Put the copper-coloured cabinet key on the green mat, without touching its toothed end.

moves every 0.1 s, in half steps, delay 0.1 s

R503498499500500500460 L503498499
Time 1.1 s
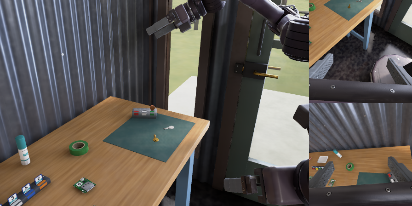C526 R497547475415552505522529593110e618539501 L546584342484567572599507515110e617552249

R502506501499504497460
R503520505497510495460
R501536511495518490500
R500548513494526487500
R501558515492530485460
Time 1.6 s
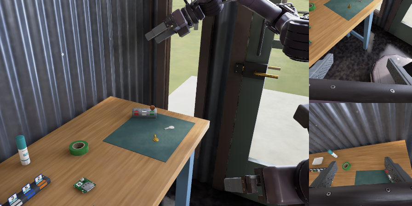C526 R497553477418557511534530589089e616538502 L546584342484567572599507515110e616552249

R501560517491532482460e452474506
R501560517491532482470e447460502
R503562516493532483500e444460499
R504562514493532483500e435474498
R502560513491532482500e434484498
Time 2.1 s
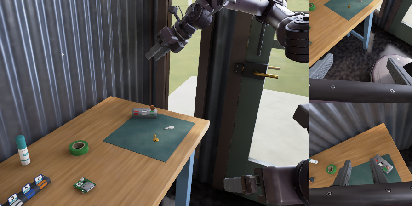C526 R497570481435570529563529572037e604529503 L545584342484567572599507515110e616552249

R501560515491532482500e432490495
R503560516491532482500e435500494
R505554512492530485500e439494489
R505546510494526487500e449490488
R506542508495522488500e454490487
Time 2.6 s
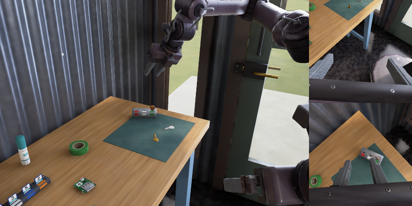C526 R497587485457582538585522548037e587526501 L545584342484567572599507515110e617552249

R504540508495522488500e456492488
R504542508494522487500e456494486
R506542508493522489500e461496485
R505542510493522489500e459492483
R505542510494522487500e455476475
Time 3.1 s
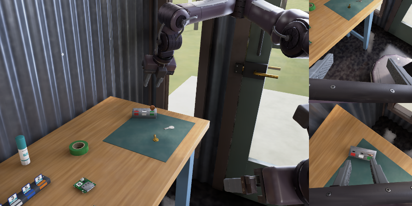C526 R497599488475588540595515527037e576523497 L545584342484567572599507515110e617552249

R506544508494524487500e452464468
R506548506494526486500e444462459 L503500499
R504548508492526485500e441470456
R504540506493520489500e451482461
R503528503496514492500e465492472
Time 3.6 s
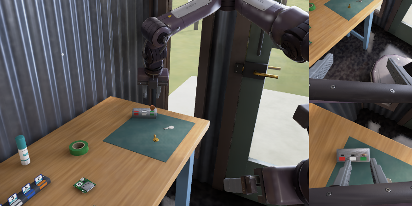C526 R497612490497593538600502503037e562515488 L545584342484567572599507515110e617552249

R504512501497508497500e480498485
hold
hold
hold
hold
hold
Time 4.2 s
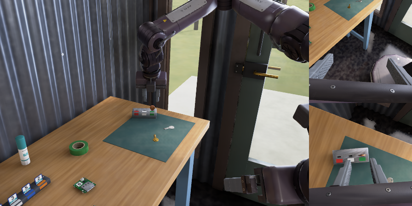C526 R497615490501593536600500498037e558514485 L545584342484567572599507515110e617552249

R504496499
R506496500
hold
hold
R504500501
R506514508
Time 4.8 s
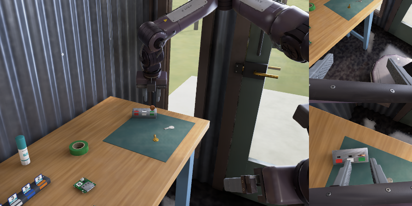C526 R498615491501593536600500498037e559514485 L545584342484567572599507515110e617552249

R507530517
R507536519501500498500
R506534514
R503528511
R503522509
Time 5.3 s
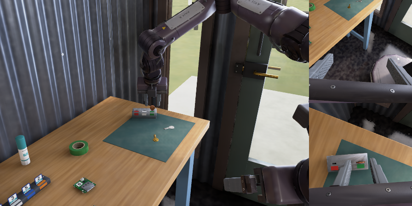C526 R498622494502593537600499498037e557517485 L545584342484567572599507515110e617552249

R503512505
hold
R503496499
hold
R504496499502502501478
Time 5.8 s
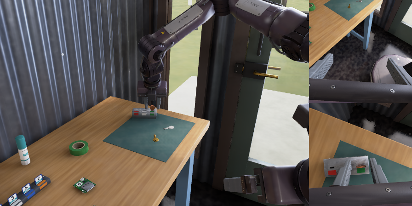C526 R498626496502593536600499498037e556518485 L545584342484567572599507515110e617552249

hold
R503498499499500502500
hold
R503498499500500500500
hold
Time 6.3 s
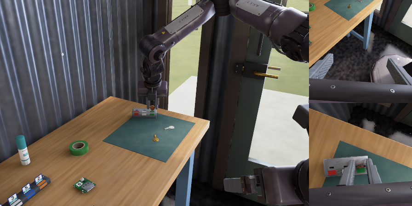C526 R499626496501593537600500497020e557518486 L545584342484567572599507515110e617552249

R503496499
R502486501500500500494
R502476501
R503470499
R504468499
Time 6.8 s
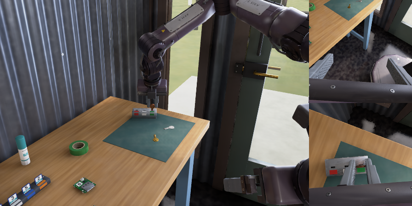C526 R498624496502593537600499497020e557518486 L545584342484567572599507515110e617552249

R504466499
R503470499e502484494
R503480499e497484491
hold
hold
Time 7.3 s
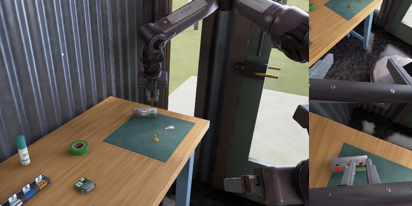C526 R499616496501593537600500497020e559514486 L545584342484567572599507515110e617552249

hold
R494496492504492501500
R488496484506486502500
R481496473510478503500
R477496467511472504500
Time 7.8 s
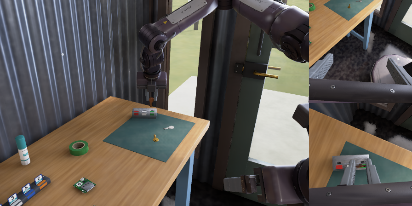C526 R497616494499592539600500502020e558513485 L545584342484567572599507515110e617552249

R472494464511470504500
R472494464511470504500
R472498464511468504500
R470504461511468504500
R467522458511472504500
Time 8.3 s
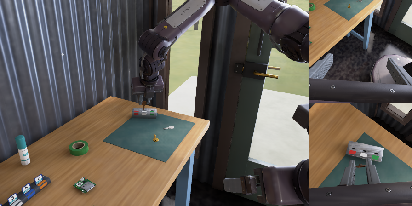C526 R489616485484587546595501531020e553510478 L545584342484567572599507515110e617552249

R467538458511476506500
R475540467507480504500
R485532474504486501500
R497524484
R504520489
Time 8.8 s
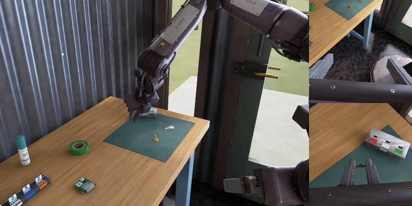C526 R481625475472583549587500550020e543512469 L545584342484567572599507515110e617552249

R508512488499500502500
R511506487
R511508487
R511508487
R511510487
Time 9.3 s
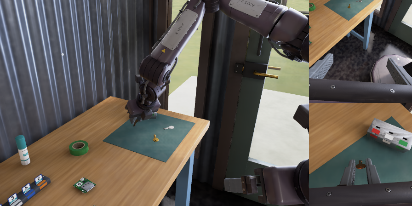C526 R483628471471582549586501550020e541514467 L546584341484567572599507515110e617552249

R511510487
R508512488
R507514490
R506514494
R506512496
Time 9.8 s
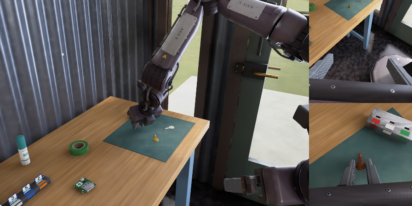C526 R484632468471582549586500550020e539516464 L546584342484567572599507515110e617552249

R503508497
hold
R502498501
hold
hold
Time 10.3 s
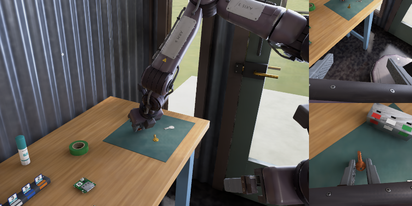C526 R485634467471582549586500550020e538517464 L546584342484567572599507515110e617552249

hold
R502498501500500500518
hold
hold
hold
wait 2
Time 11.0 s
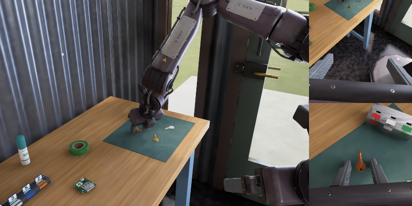C526 R485634468471582549586500550038e538517464 L545584342484567572599507515110e617552249

R503486497
R505466491
R509448484496500499500
R515436480491500495500
R519426474487500489500
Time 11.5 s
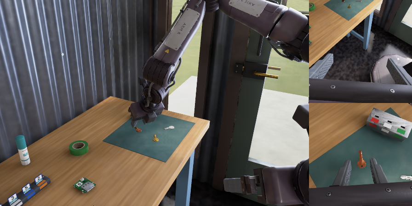C526 R486626465472584547586501550038e541513466 L545584342484567572599507515110e617552249

R520418471483500488500
R520422471481500488500
R516438476485500489500
R511460485490500493500
hold
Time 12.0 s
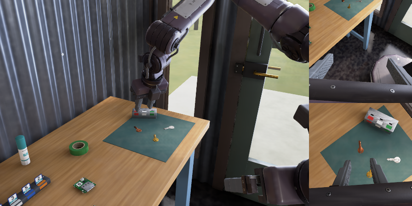C526 R490607458480592534586500551038e552504474 L546584342484567572599507515110e617552249

R503496499
hold
hold
hold
hold
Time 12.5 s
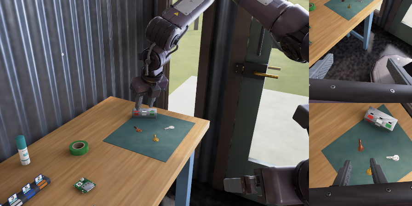C526 R491606458481593533586500551038e553503475 L545584342484567572599507515110e617552249

hold
hold
hold
hold
hold
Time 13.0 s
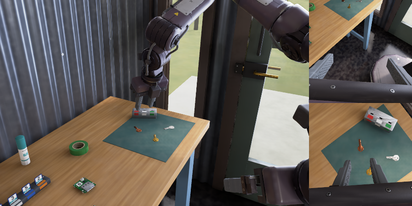C526 R491606458481593533586499551038e553503475 L545584342484567572599507515110e617552249

done
